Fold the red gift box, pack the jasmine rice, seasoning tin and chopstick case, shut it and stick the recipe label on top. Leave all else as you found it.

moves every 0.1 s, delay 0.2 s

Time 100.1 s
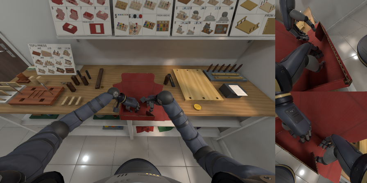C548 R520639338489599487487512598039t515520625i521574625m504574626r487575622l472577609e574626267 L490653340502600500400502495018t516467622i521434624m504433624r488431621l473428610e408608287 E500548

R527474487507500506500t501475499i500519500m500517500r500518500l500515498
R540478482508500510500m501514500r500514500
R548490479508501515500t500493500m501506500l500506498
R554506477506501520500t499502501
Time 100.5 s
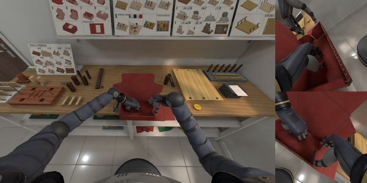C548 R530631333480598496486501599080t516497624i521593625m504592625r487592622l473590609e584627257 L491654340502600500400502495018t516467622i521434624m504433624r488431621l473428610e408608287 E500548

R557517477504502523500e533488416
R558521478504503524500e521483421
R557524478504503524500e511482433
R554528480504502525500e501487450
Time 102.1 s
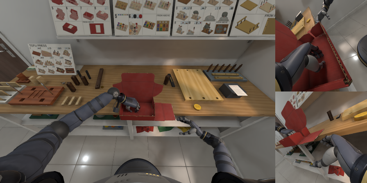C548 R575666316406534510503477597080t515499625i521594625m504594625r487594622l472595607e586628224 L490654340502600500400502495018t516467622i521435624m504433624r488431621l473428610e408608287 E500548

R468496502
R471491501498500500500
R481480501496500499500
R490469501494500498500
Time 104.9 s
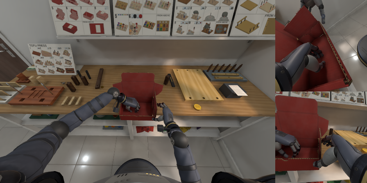C548 R528636328457574551531459586080t515499625i521594625m504594625r487594622l472595607e556629206 L490654340502600500400502495019t516467622i521434624m504433624r488431621l473428610e408608288 E500548

R488504505493496474500i500500501e516508533
R487506504492498474500i501499501e510508535
R486509504492499474500e507507538
R487512504493501474500e503505539
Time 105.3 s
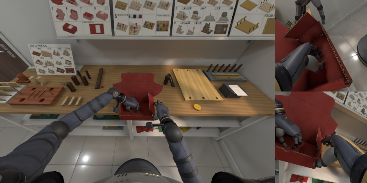C548 R525636329485590542511460591081t515499625i519596625m504594625r487594622l472595607e562633220 L490654340502600500400502495019t516467622i521435624m504433624r488431621l473428610e408608288 E500548

R488513504494500475500i503498501e498503533
R494510501494488483500i503498501e516499523
R500506499493475492500e543493517
R505503498493468497500i502497500m500499500e560487518
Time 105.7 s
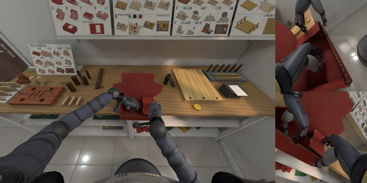C548 R523640329514592536494465593082t515499625i521596626m504595625r487594622l472595607e566634232 L491654340502600500400502495019t516467622i521434624m504433624r488431621l473428610e409608287 E500548

R507502500494467500500i501497500e565480522
R507503501494467503500i500497500m500498500
R507503502494467505500
R507503505494468506500
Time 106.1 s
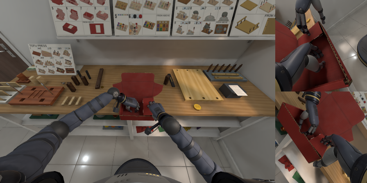C548 R524640328499595532451472583081t515499625i522594626m504595625r487594622l472595607e592626241 L490653340502600500400502495019t516467622i521434624m504433624r488431621l473428610e408607288 E500548

R506503508494470506500i499499500m501498501
R503503511494471506500m501498501
R501504513494472505500i499501500e516472533
R501502512496480504500e503488521
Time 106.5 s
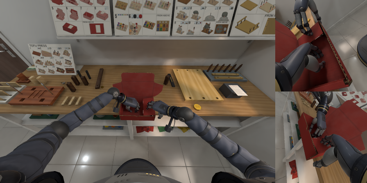C548 R526641330480596520421472555080t515499625i521593626m504595625r487594622l472595607e612608255 L490653340502600500400502495019t516467622i521435624m504433624r488431621l473428610e408608288 E500548

R499501506498491503500
R499501503i500501500m500499500
hold
hold
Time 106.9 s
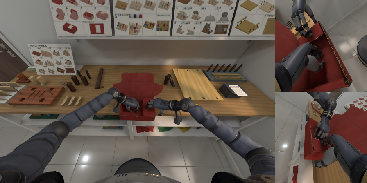C548 R526641332474596513414471541080t515499625i521594626m504594626r487594622l472595607e613605260 L490654340502600500400502495019t516467622i521434624m504433624r488431621l473428610e408608287 E500548

R497502505500496500500t500501500i500499500m500498500r500499500l500498501
R494502508500491500500t500504500i500496500m499495500r500496500l500495502
R494502509499490500500t500504500
R495502509499490501500t500504500i500496500m500495500r500496500l500495501
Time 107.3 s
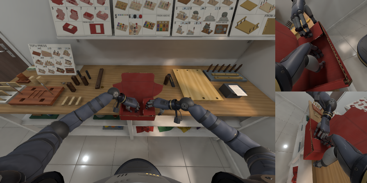C548 R525641333473595512411470535077t515501625i521593626m504592625r487593622l472592608e612606263 L490654340502600500400502495019t516467622i521435624m504433624r488431621l473428610e408608288 E500548

R495502509500489501500t500504500i500496500m500495500r500496500l500495500
R495502509500489500500t500504500i500496500m500495500r500496500l500496500
R495502509500490500500t500504500i500496500m500501500r500495500l500495500
R495503509499491499500t500504500i500496500m500502500r500495500l500495500
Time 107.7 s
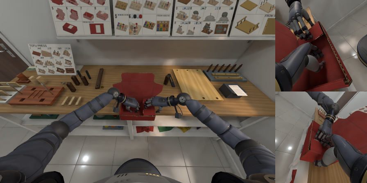C548 R523641336470595507407469520066t515506625i521587626m504586625r487588622l473585609e608606269 L490654340502600500400502495019t516467622i521435624m504433624r488431621l473428610e408608288 E500548

R497506506499493495500t500504500i500496500r500495500l500495500
R499508503499496491500t499500500i500501500m500499500l500501500
R500509502498498489500t500507500i500497500m500497500
R500510501498498488500r500498500l500502500
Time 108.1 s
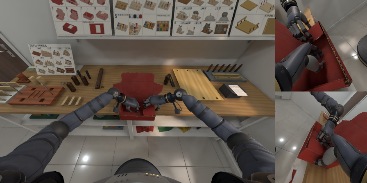C548 R522643338476597504404475511062t515509625i521584626m504587625r487582622l473581609e604606274 L490654340502600500400502495019t516467622i521434624m504433624r488431621l473428610e408608287 E500548

R501509501499499490500t500507500i500496500m500497500r500499500l500499500
R501508501499499492500t500506500i500495500m500496500r500499500l500497500
R501508501499499493500i500495500m500496500r500498500l500496500
R501508501499499494500t500504500i500494500m500496500r500499500l500496500
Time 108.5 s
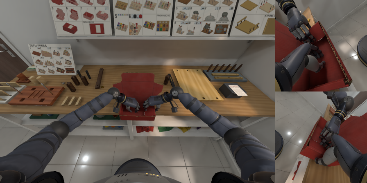C548 R523646338490599502401490509052t515515625i521582625m504584625r487581622l473581609e603604279 L490654340502600500400502495019t516467622i521434624m504433624r488431621l473428610e408608287 E500548

R502508501499499494500t500505499i500494499m500496499r500499500l500497500
R502507501499499494500t500505499m500496500r500499500l500497500
R502505501t500505499i500496500m500496500l500497500
R503503501i500496500r500499500l500497500
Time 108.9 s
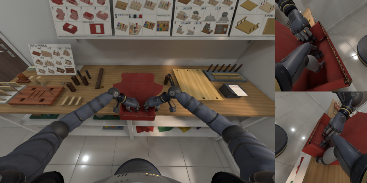C548 R524649337499600500400499508042t515520624i520576625m504579625r487579622l473577609e601603281 L490654340502600500400502495019t516467622i521434624m504433624r488431621l473428610e408608287 E500548

R503502501500500499500t500504500i500495500m500497500r500499500l500497500
R503501501m500497500l500497500
R503501502t500503500i501495500m500497500r500499500
R504501502t500503500i501495500m500496500l500498500
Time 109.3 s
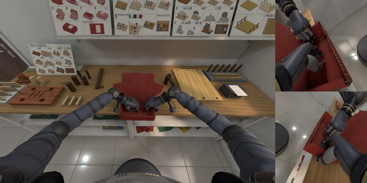C548 R525649337500600500400500508036t515524624i520575625m504576625r487578622l473573609e602603280 L491654340502600500400502495019t516467622i521434624m504433624r488431621l473428610e408608287 E500548

R504501502i500494499r500499500l500498500
R504501501t500503499i500494499m500496499r500499500l500497500
Rt500503499i500494499m500496499l500497500
Rr500498500
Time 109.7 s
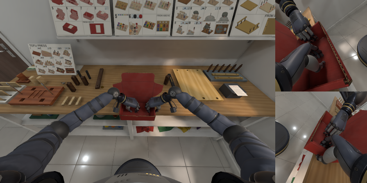C548 R527650337500600500400500508031t515527624i521572625m504573625r487577622l473570609e603603280 L491654340502600500400502495019t516467622i521434624m504433624r488431621l473428610e408608287 E500548

Rt500503500i500495500m500497500
R500501502t500503499i500494499m500497499 L500501502500500500500
Rt500505499i500493499m500496499r500498499l500499500
Rt501506499i500493498m500496499r500498499l500498500 Li500498501
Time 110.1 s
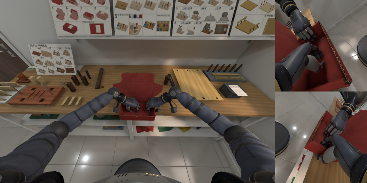C548 R527650337500600500400500508025t515531623i521570625m504571625r487575622l473568609e603603279 L491653339502600500400502495022t516469622i521433624m504432625r488431621l473428610e408607287 E500548

Rt501507499
Rt501508498i499493499m500496500r500499500
Rt501509497i499492498l499499500
Rt501510497i499490498m500495499r500499500 L498504499
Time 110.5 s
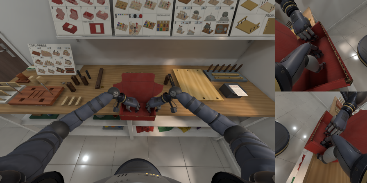C548 R527650337500600500400500508023t516531623i521568625m504570625r487573621l473566609e603603279 L491653339502600500400502495026t516472623i521432625m504431625r488431621l473428610e409607287 E500548

R502501501t501512497m500494499r500499500l500498500 L495511497499500502500
R504501501t501513496i500490497r500498500 L493516495
R504501501t501514495i500489497m500494498
Rt501514496i500487497m500492498r500498500 L494516496499501503500t500502501i500501500
Rt501515495m501491497r500498500 Lt500500501i501503500m500501500
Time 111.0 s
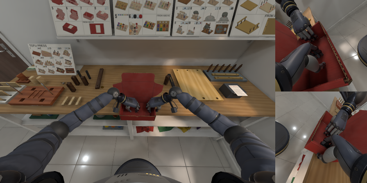C548 R527650337500600500400500508021t515533623i521568625m504570626r488571621l472566609e603603279 L490654340503600501400503495025t515470623i520430625m504431625r488431621l473428610e408608287 E500548

Rt501516494i499486496l500498500 Lt500499501i501504500
Rt502517494i499485496r500498500
Rt502518493m500491497r500498500l500497499 Lt500502501
Rt502519493i499484496r500498500 Lt500503501i501504500
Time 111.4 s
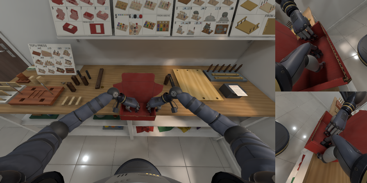C548 R527650337500600501400500508020t516534623i521568625m504569625r488570621l472566610e603603279 L490653340502600501400502495024t515469623i520429625m504432625r488431621l473428610e408608287 E500548

Lt500504501i501503500
Rt502521492i499483495m500490497r500497499 Lm500499500
Rt502522491 Lt500505501
Rt503523490i500482494
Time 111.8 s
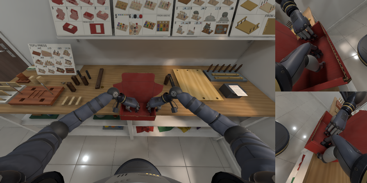C548 R527650337500600500400500507020t515534623i521568626m504569625r487569621l472565609e603603279 L490653340502600501400502495024t515469623i520429625m504432625r488431621l473428610e408608287 E500548

hold
Rt503526489i500480494m501488496 Lt500505501
Li501502500
Rt503526488i499482494r500498500
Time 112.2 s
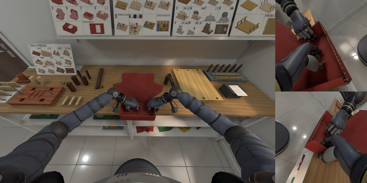C548 R528650337500600500400500508015t516536622i522565625m504566625r487567621l472564609e603603279 L490653340502600501400502495024t515470623i520430625m504431625r488431621l473428610e408608287 E500548

R500500501t503527487i498482494m500490497r500498500l500498500 Lt500504501
R500499501t503526487m500493498r500498500l500499500 Lt500501501i500503500m500501500
R501499501t503526487i499484494m500493498r500498500 Lt500499500i500504500
R502500502t504527486i499482493m500491497r500497500l500499500 Lt500498500
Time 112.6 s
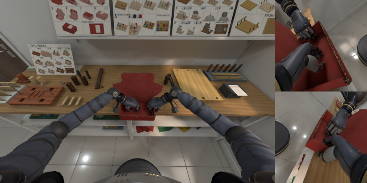C548 R528650337500600500400500508004t516541621i521559624m504561624r487565620l472563609e603603279 L490653339502600501400502495025t515470623i520430625m504431625r488431621l473428610e408607287 E500548

R503500502t504528485i499480492m500489496 Lt501500500
Rt504529484i499479491r500497500 Lt501501501i501503500
R503500502t504530483i499477490m501487495r501497499l501498500 Lt501502501
Lt500503501i501502500m500499500
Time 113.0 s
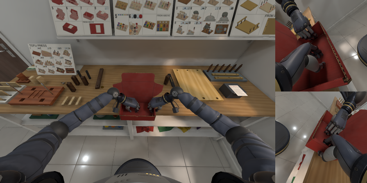C548 R529650337500600500400500507004t516542621i521560625m504561624r487563621l472563609e604603278 L490653339502600501400502495024t515470623i520430625m504432625r488431621l473428610e408608287 E500548

Rt504531481m501487494r500496499l500497500 Lt500504501
Rt503533480i491478490m500487494r500497499
hold
R500501502500500500500i493477489l501497499 Lt500503501i500504500
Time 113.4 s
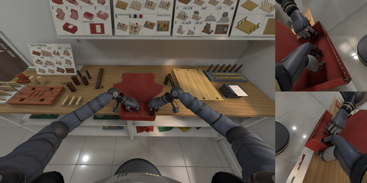C548 R529650337500600500400500508003t517541622i526559625m505560625r488562621l473562609e605603278 L490653339502600501400502495024t515469623i521429625m504431625r488431621l473428610e408608287 E500548

hold
hold
Li501503500
hold
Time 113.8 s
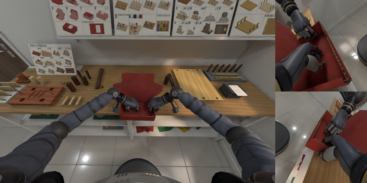C548 R529650337499600501400499507003t517541622i525558625m504560624r488562620l473561609e604603279 L490653339502600501400502495024t515470623i520430625m504431625r488431621l473428610e408608287 E500548

R500501501500500500500
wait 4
Rt501520491i496487495m501493497r500499500l501499500 Lt500500501i500504500m500501500
Rt500502500i499499500m500499500r500499500l500499500
R500501502t500499500i501501500m500501500r500501500l500501500
Rt500498500i502502500m499503500r500503500l500503500 Lt501502501i501503500
Rt500497499i501503499m500504499r500504500l500503500 Lt501503501m500499500
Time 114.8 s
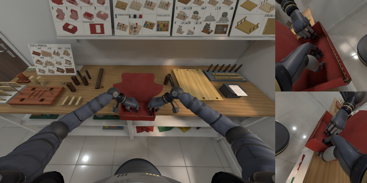C548 R529650337499600501400499507007t516539623i525560625m504561625r488562621l473562609e604603279 L490653339502600501400502495023t515469623i520430625m504432625r488431621l473428610e408608287 E500548

Rt500491500i500507500m500507500r500508500l500507500 Lt501504501
Rt499488501i499509500m500508500r500507501l500507500 Lt500504501i501502500
Rt499490502i497506501m500504501r500503501
Ri496502500 Lt500504501
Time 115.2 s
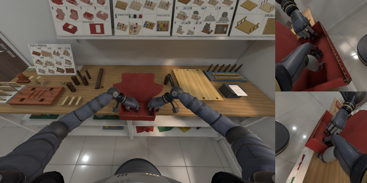C548 R529650337499600501400499507022t516531623i525567625m504568625r488570621l473569609e604603279 L490653339501600501400502495024t515470623i520430625m504431625r488431621l473428610e408607287 E500548

Rt500497501l499501500
Rt500499500
Rt500499500
R500493501
R502477501499501499500 Lt500503501
